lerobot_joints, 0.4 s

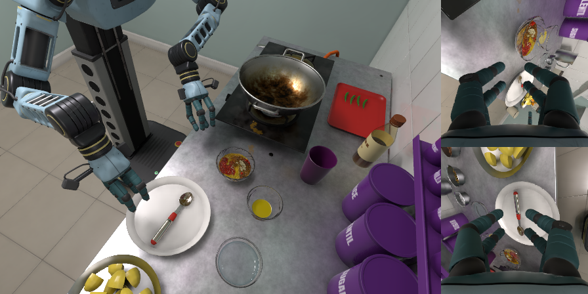R joints -7 40 27 108 -140 84 6, 460 -512 136, 49 -12 -86, -83 23 -51, 34, tips 19 -25 131, 19 25 131, -19 25 131, -19 -25 131. L joints 57 -2 -88 82 -161 58 66, 484 -203 107, 58 -45 -68, 62 -31 72, 30, tips 18 23 131, 19 -23 131, -19 -23 131, -19 24 131. Torso joints 739. Camera 725 -671 668, -22 58 -79, 90 43 6
{"right_j1.pos": -7.0, "right_j2.pos": 39.6, "right_j3.pos": 27.2, "right_j4.pos": 108.1, "right_j5.pos": -140.2, "right_j6.pos": 83.8, "right_j7.pos": 6.0, "right_grip.pos": 30, "right_thumb_x.pos": 18.9, "right_thumb_y.pos": -25.0, "right_thumb_z.pos": 131.1, "right_index_x.pos": 18.6, "right_index_y.pos": 25.0, "right_index_z.pos": 130.9, "right_middle_x.pos": -18.6, "right_middle_y.pos": 25.3, "right_middle_z.pos": 130.9, "right_ring_x.pos": -18.6, "right_ring_y.pos": -25.5, "right_ring_z.pos": 131.3, "left_j1.pos": 57.4, "left_j2.pos": -2.0, "left_j3.pos": -88.1, "left_j4.pos": 82.3, "left_j5.pos": -161.0, "left_j6.pos": 58.4, "left_j7.pos": 65.6, "left_grip.pos": 26, "left_thumb_x.pos": 18.3, "left_thumb_y.pos": 23.0, "left_thumb_z.pos": 130.7, "left_index_x.pos": 18.6, "left_index_y.pos": -22.7, "left_index_z.pos": 131.4, "left_middle_x.pos": -18.6, "left_middle_y.pos": -23.1, "left_middle_z.pos": 130.9, "left_ring_x.pos": -18.6, "left_ring_y.pos": 23.6, "left_ring_z.pos": 131.5, "t1.pos": 738.8}

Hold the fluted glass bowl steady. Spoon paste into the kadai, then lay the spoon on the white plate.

{"done": true}
